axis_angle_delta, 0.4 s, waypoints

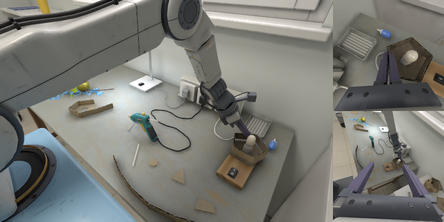R 539 -199 372, 49 71 -51, 86 -48 17, 80. L 865 -15 56, 34 -55 -76, -85 -53 0, 3. Camera 316 -80 510, 62 51 -59, 64 -77 0

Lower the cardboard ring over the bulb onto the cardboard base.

right position: 0.0 0.0 0.0
left position: 0.0 0.0 -1.3; rotation: 0.37 -0.92 0.09 0.1; gripper: 0.5
